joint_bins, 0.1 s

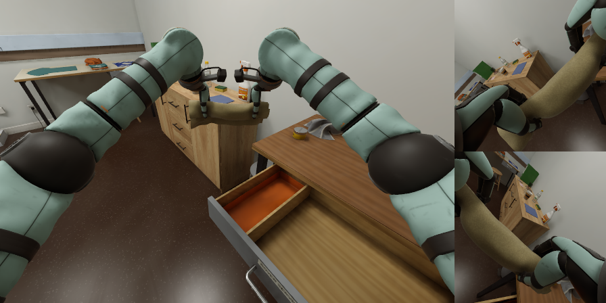R joints 108 32 -47 50 87 -100 69, 731 -80 335, 1 7 -100, 100 -1 1, 13, tips 13 27 105, 18 52 105, 3 53 106. L joints 109 29 -47 47 86 -99 68, 732 65 336, 0 -7 -100, -100 1 -1, 10, tips 13 -30 105, 18 -52 105, 4 -53 105. Torso joints 148. Base. Head 0 21. Camera 226 0 552, 81 0 -58, 0 -100 0

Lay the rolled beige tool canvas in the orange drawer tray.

128 128 128 128 128 128 128 0 128 128 128 128 128 128 128 128 128 128 128 128 129 128 128 128 24 128 128 128 128 128 128 128 128 128 128 127 126 130 128 128
